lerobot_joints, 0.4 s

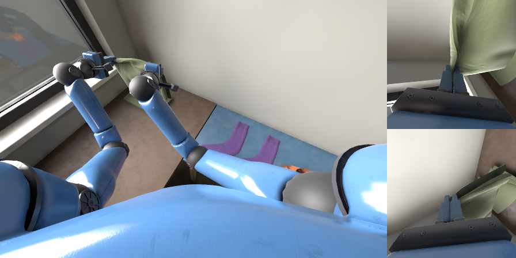R joints -47 39 102 -46 -87 -53, 613 127 364, 92 -6 -39, -38 15 -91, 5. L joints 25 35 107 38 -80 64, 702 358 364, 91 -24 -34, -32 12 -94, 8. Torso joints 625. Base. Camera 97 -2 734, 50 -2 -87, -4 -100 0
{"right_j1.pos": -47.4, "right_j2.pos": 38.6, "right_j3.pos": 102.4, "right_j4.pos": -46.1, "right_j5.pos": -86.6, "right_j6.pos": -53.1, "right_grip.pos": 6, "left_j1.pos": 25.1, "left_j2.pos": 34.9, "left_j3.pos": 107.3, "left_j4.pos": 37.8, "left_j5.pos": -79.9, "left_j6.pos": 64.5, "left_grip.pos": 8, "t1.pos": 624.8, "forward.pos": 0.0, "left.pos": 0.0, "turn_left.pos": 0.0}

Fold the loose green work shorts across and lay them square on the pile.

{"right_j1.pos": -47.0, "right_j2.pos": 39.4, "right_j3.pos": 101.3, "right_j4.pos": -46.2, "right_j5.pos": -86.1, "right_j6.pos": -53.0, "right_grip.pos": 0, "left_j1.pos": 24.7, "left_j2.pos": 35.8, "left_j3.pos": 105.9, "left_j4.pos": 37.5, "left_j5.pos": -79.2, "left_j6.pos": 64.3, "left_grip.pos": 6, "t1.pos": 624.9, "forward.pos": 0.0, "left.pos": -0.1, "turn_left.pos": 0.0}
